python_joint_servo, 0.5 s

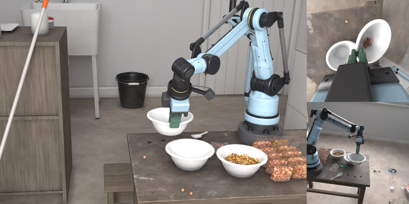R joints -36 24 116 -22 105 33, 345 156 136, 0 -45 -89, 0 -89 45, 12. Camera 564 1317 597, -12 -94 -32, -99 12 3
arm.servo_j([-0.630, 0.424, 2.030, -0.385, 1.836, 0.579])
arm.gripper.move(0.012)

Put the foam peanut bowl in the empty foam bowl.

arm.servo_j([-0.860, 0.538, 1.947, -0.322, 1.919, 0.803])
arm.gripper.move(0.007)
